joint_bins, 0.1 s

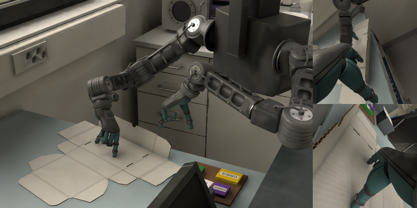R joints 35 38 -34 97 72 -71 -64, 577 -168 12, 34 -1 -94, 2 100 0, 74, tips 16 -13 123, 16 107 123, 6 44 74, -10 40 66. L joints 74 37 -77 129 62 -75 36, 393 1 112, -2 9 -100, -59 80 9, 63, tips 15 6 125, 14 -101 125, 6 -44 74, -10 -40 66. Torso joints 271. Base. Camera 1294 1048 859, -55 -71 -43, -79 62 -1

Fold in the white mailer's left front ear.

128 128 128 128 128 128 128 156 128 128 128 128 128 128 128 128 128 128 128 128 124 135 127 127 133 133 111 185 128 128 128 128 128 128 128 128 128 128 128 128 128 128 128 128
